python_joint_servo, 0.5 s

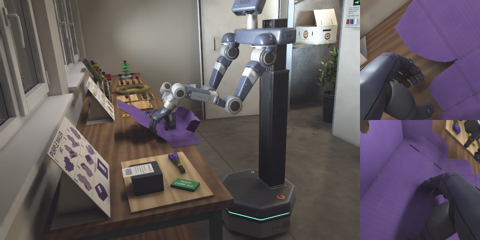R joints 6 35 -11 64 44 -89 -76, 532 -84 755, 2 3 -100, 12 99 3, 96, tips 16 -11 122, 21 106 124, 4 107 126, -13 107 121, -28 103 103. L joints 4 44 -6 64 14 -73 -2, 653 155 819, -6 -13 -99, -99 13 4, 44, tips 15 -17 124, 21 -76 125, 4 -76 125, -13 -77 122, -28 -79 109. Torso joints 529. Base. Camera 932 1650 1346, -24 -92 -30, -96 27 -7
right.servo_j([0.101, 0.614, -0.198, 1.124, 0.772, -1.554, -1.324])
right.gripper.move(0.096)
right.move_thumb(0.016, -0.011, 0.122)
right.move_index(0.021, 0.106, 0.124)
right.move_middle(0.004, 0.107, 0.126)
right.move_ring(-0.013, 0.107, 0.121)
right.move_little(-0.028, 0.103, 0.103)
left.servo_j([0.064, 0.766, -0.113, 1.109, 0.248, -1.274, -0.034])
left.gripper.move(0.044)
left.move_thumb(0.015, -0.017, 0.124)
left.move_index(0.021, -0.076, 0.125)
left.move_middle(0.004, -0.076, 0.125)
left.move_ring(-0.013, -0.077, 0.122)
left.move_little(-0.028, -0.079, 0.109)
torso.move(0.529)
base.move(0.000, 0.000, 0.000)

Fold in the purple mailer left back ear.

right.servo_j([0.096, 0.613, -0.207, 1.104, 0.747, -1.545, -1.316])
right.gripper.move(0.088)
right.move_thumb(0.016, -0.007, 0.123)
right.move_index(0.021, 0.105, 0.125)
right.move_middle(0.002, 0.099, 0.127)
right.move_ring(-0.012, 0.107, 0.121)
right.move_little(-0.028, 0.105, 0.102)
left.servo_j([0.050, 0.601, -0.155, 1.270, 0.176, -1.229, -0.042])
left.move_thumb(0.015, -0.018, 0.124)
left.move_index(0.021, -0.077, 0.125)
